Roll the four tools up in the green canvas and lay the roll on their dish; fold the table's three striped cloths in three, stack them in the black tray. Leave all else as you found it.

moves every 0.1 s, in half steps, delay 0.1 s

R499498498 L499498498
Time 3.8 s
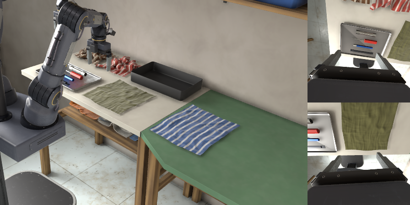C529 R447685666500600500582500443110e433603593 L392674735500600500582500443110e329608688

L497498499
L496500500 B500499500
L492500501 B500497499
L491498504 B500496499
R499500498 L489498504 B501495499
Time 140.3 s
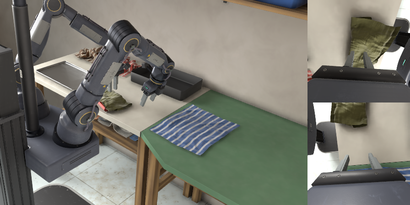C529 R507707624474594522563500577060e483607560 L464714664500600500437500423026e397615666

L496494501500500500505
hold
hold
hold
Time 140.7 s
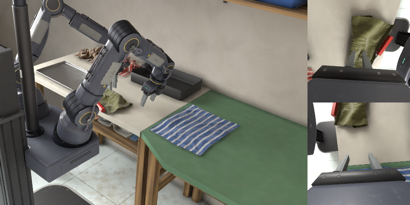C529 R507707624474594522563500577060e483607560 L463713665500600500437500423021e396614666

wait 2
L493500492500504500500
L484500483500506500503
L478500472500510500500
L474500467500514500507
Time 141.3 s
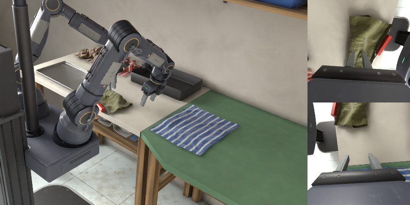C529 R507707624474594522563500577060e483607560 L462713663500600500435499424021e395614666

L470502463502516499500
L468506459502518499503
L468508457500520500500
L468512457500522500500
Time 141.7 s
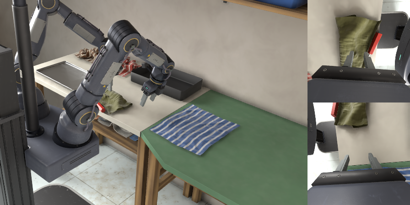C529 R507707624474594522563500577060e483607560 L456714655500600501427500432031e392611664

L472518464500518500500
L477522468500516500503
L481522475498512501500
L486518482499510498500
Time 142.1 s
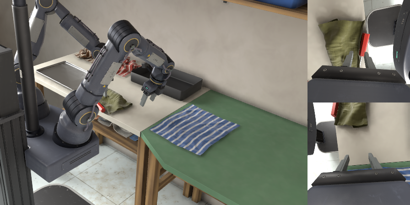C529 R507707624474594522563500577060e483607560 L451717648500600501418500443034e391610662

L491514488499506498500
L493510492500504500500
L496506495
L497502497500502500500
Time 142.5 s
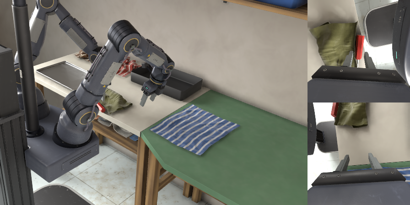C529 R507707624474594522563500577060e483607560 L449721645500600500415500447034e392611662

hold
hold
hold
L499500498
L500500494
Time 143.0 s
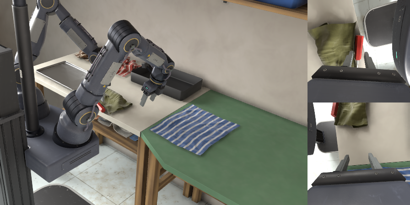C529 R507707624474594522563500577060e483607560 L449721644500600500415500448034e392611662

L500502489
L500504489
L498508494
L497510497
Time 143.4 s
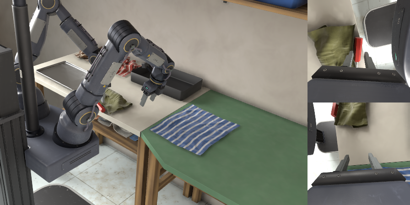C529 R507707624474594522563500577060e483607560 L449722643500600500415500448034e394611662

L497510499
L498510501
L498510501
L497512499
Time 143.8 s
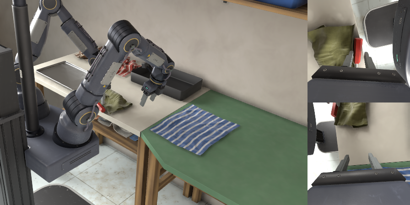C529 R507707624474594522563500577060e483607560 L449724643500600500415500448034e395612662

L497512499
L497510499
L497508499
L499506498
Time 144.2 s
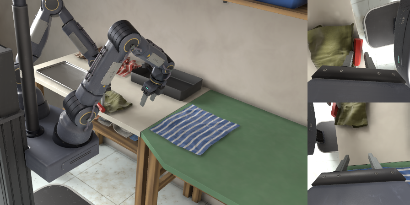C529 R507707624474594522563500577060e483607560 L449727643500600500415500448034e397612662

hold
L498498501
hold
hold
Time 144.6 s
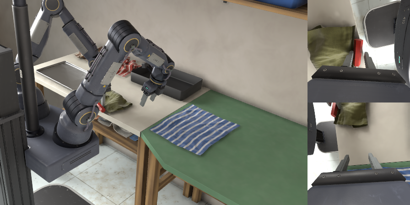C529 R507707624474594522563500577060e483607560 L449727643500600500415500448034e398613662

L497500499
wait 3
L500498500500500500495
L500498500500500500490
L501500502
hold
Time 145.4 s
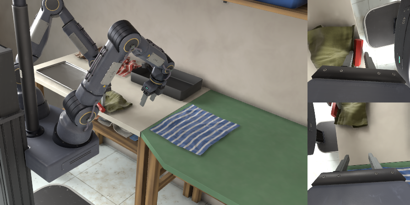C529 R507707624474594522563500577060e483607560 L449727643500600500415500448029e397613662

L501500502500500500490
L500498500500500500490
L498498501500500500490
hold
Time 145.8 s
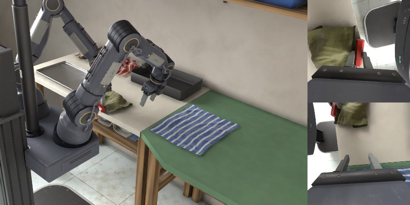C529 R507707624474594522563500577060e483607560 L450727643500600500415500448024e398613662

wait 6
L499498498500492500500
L499496498500486500500
L497494499500480500500
L498490501500474500500
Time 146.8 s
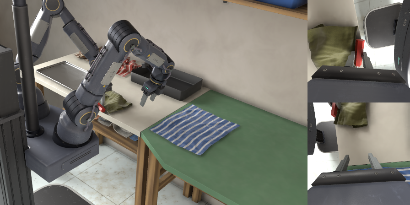C529 R507707624474594522563500577060e483607560 L450727643500600500417500444024e398613662

L499484503500468500500
L500476504500468500500
L493462514500476500500
L487452527500486500500
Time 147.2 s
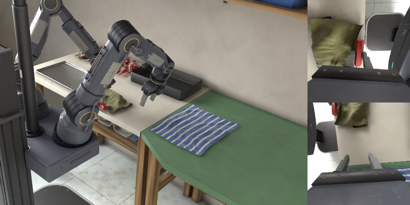C529 R507707624474594522563500577060e483607560 L450724643500600500431500427024e396611660

L479450539500494500500
L471458546500496500500
L466472555
L461486559
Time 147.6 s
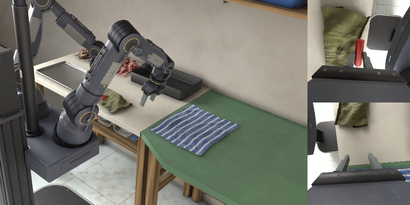C529 R507707624474594522563500577060e483607560 L446714651500600500437500423024e385607661

L459496559
L458498558
L458500558
L458500558
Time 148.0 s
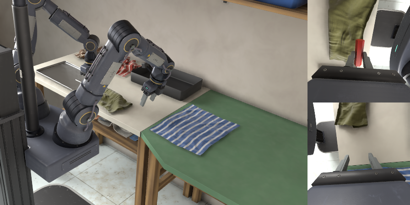C529 R507707624474594522563500577060e483607560 L438713664500600500437500422024e376607663

L457500558
L457500558
L457500558
L457500558
